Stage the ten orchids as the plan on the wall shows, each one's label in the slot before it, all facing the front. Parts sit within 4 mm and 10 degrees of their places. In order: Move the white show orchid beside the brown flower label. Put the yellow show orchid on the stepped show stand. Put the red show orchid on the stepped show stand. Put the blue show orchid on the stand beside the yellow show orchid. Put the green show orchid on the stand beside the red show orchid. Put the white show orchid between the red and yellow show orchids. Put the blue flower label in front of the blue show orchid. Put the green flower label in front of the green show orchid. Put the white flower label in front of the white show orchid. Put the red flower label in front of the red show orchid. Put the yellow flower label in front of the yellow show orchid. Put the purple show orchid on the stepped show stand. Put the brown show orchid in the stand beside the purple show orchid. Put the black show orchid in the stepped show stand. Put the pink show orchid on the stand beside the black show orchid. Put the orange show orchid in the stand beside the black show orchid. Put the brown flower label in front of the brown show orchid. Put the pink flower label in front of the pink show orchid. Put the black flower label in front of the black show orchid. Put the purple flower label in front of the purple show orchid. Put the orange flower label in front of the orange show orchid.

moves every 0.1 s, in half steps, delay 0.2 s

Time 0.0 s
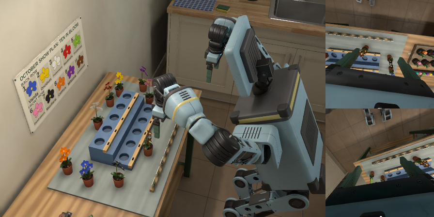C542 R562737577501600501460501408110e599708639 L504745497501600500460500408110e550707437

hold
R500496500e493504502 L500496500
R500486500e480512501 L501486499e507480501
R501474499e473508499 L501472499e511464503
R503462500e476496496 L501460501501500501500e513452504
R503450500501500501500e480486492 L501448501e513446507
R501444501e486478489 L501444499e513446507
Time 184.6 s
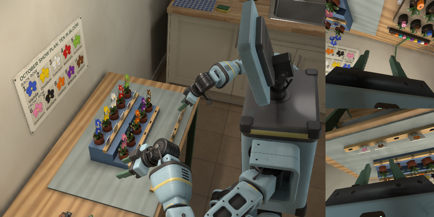C542 R532793580452586514472500404052e620747618 L470749442427567516479500402058e528723361

hold
hold
hold
hold
hold
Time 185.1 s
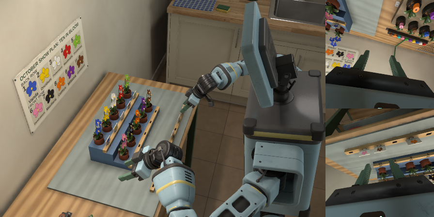C542 R532794581452587514472500404052e621747617 L469750443427567516478500402058e528723361

hold
hold
hold
hold
R499518499
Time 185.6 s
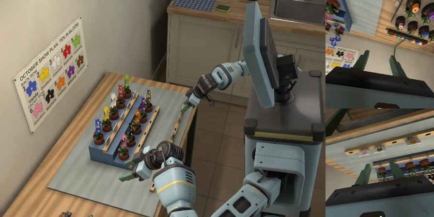C542 R532794580452587514472500404052e621747617 L469750443427567516478500402058e529723360

R497538497
R497544497
R500536497
R499520499
hold
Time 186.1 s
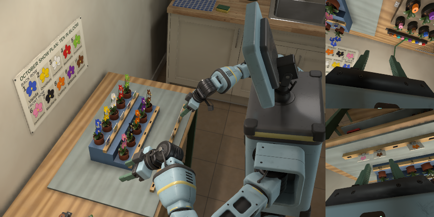C542 R531802580452587514472500404052e621751616 L469750443428567516478500402058e529723360

hold
hold
R494522500
R486542500
R480548503
R479540505
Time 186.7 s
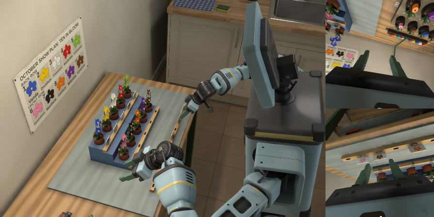C542 R530807580452587514472500404052e621754614 L469750443427567516478500402058e529723360

R483530506
R490520505
hold
hold
hold
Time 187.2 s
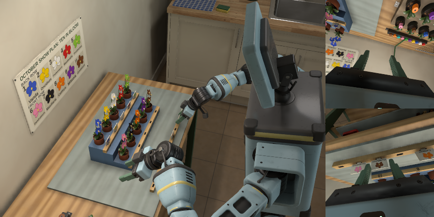C542 R526814581452587514472500404052e619758612 L469750443427567516478500402058e529723360

R500500500500500500491
hold
hold
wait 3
R499472499
R496446502
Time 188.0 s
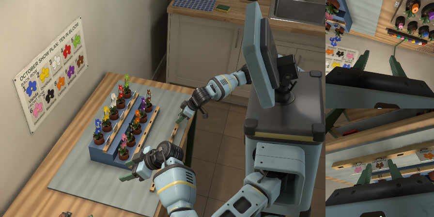C542 R526814581452587514472500404046e619758612 L469750443427567516478500402058e529723360

R478440515
R456450530
R429460540499498499500
R412472546e437498490
R402484545e429502482
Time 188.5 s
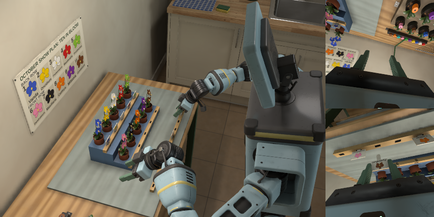C542 R519802585452587514472500404046e612754613 L469750443427567516478500402058e529723360

R406496541
R429512529
R457528514501502501500
R480520506
hold
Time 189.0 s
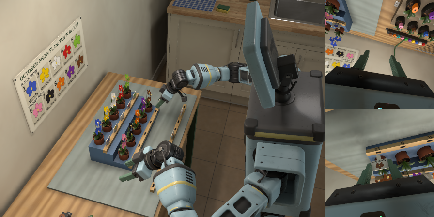C542 R496802595453587514472500404046e597756607 L469750443428567516478500402058e529723360

hold
hold
R501512499
R501520499
R500524500
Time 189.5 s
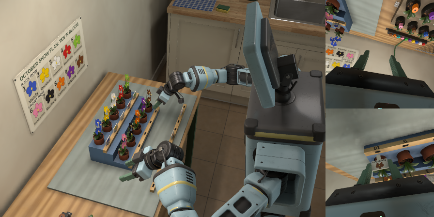C542 R495803595452587514472500404046e596757607 L469750443427567516478500402058e529723360

R500522500
R500524500
R501522499
R500514500
hold
